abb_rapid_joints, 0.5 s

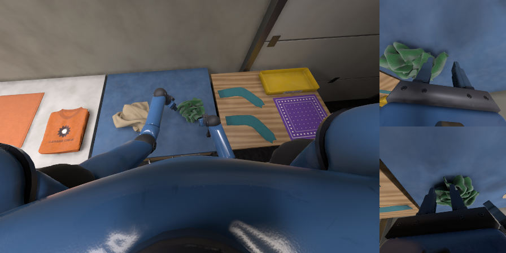R joints -10 -10 102 2 -63 -1, 468 -138 879, 46 11 -88, -19 98 2, 35. L joints -12 23 64 11 -74 -39, 603 66 882, 19 -23 -96, 75 66 -1, 48. Torso joints 803. Base. Head -6 67. Camera 88 -6 1704, 38 -4 -92, -11 -99 0
T_ROB_R: MoveAbsJ [-10.4,-10.4,102.0,1.8,-63.2,-0.8], vmax, fine, tool0;
T_ROB_R: g_MoveTo 34.5;
T_ROB_L: MoveAbsJ [-11.7,23.1,64.2,10.9,-74.2,-38.9], vmax, fine, tool0;
T_ROB_L: g_MoveTo 47.9;
Set_torso [802.8];
Set_base [0.0,0.0,0.0];
Set_head [-6.1,67.2];

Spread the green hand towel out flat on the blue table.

T_ROB_R: MoveAbsJ [-9.6,-14.5,97.3,7.4,-42.5,-10.9], vmax, fine, tool0;
T_ROB_L: MoveAbsJ [-10.8,28.0,52.5,15.0,-69.6,-54.0], vmax, fine, tool0;
Set_base [-0.1,0.0,0.0];
